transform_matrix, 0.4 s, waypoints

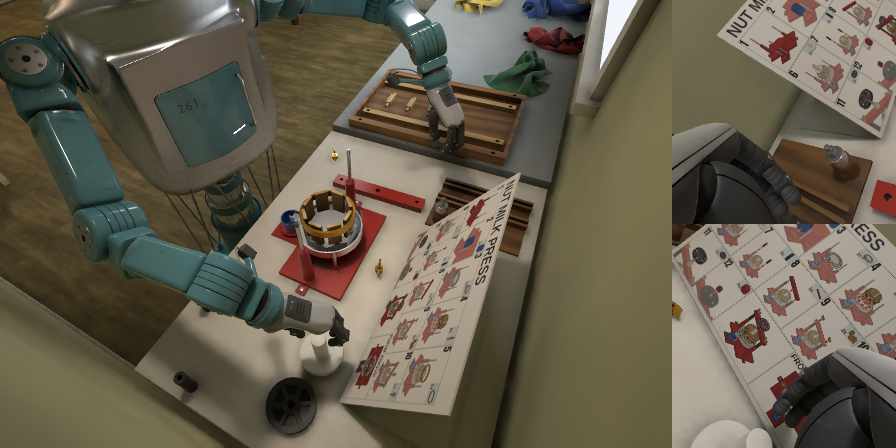R 640 -135 884, 0 1 -100, 74 67 0, 41, tips 15 19 124, 21 75 125, 4 74 125. L 518 363 934, 0 0 -100, -99 17 0, 12, tips 15 -34 125, 21 -60 125, 4 -61 126. Base. Camera 862 -243 1482, -49 39 -78, 68 73 -6
right matrix: -0.670 0.742 -0.004 0.640 0.742 0.670 0.005 -0.135 0.006 0.000 -1.000 0.884; gripper: 0.041; thumb: 0.015 0.019 0.124; index: 0.021 0.075 0.125; middle: 0.004 0.074 0.125
left matrix: -0.171 -0.985 0.000 0.518 -0.985 0.171 0.000 0.363 0.000 0.000 -1.000 0.934; gripper: 0.012; thumb: 0.015 -0.034 0.125; index: 0.021 -0.060 0.125; middle: 0.004 -0.061 0.126
base: 0.000 0.000 0.000

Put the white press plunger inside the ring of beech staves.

right matrix: -0.670 0.742 -0.004 0.639 0.742 0.670 0.005 -0.135 0.006 0.000 -1.000 0.848; middle: 0.004 0.075 0.125
left matrix: -0.173 -0.985 0.000 0.518 -0.985 0.173 0.001 0.362 -0.001 0.000 -1.000 0.934; thumb: 0.015 -0.033 0.125
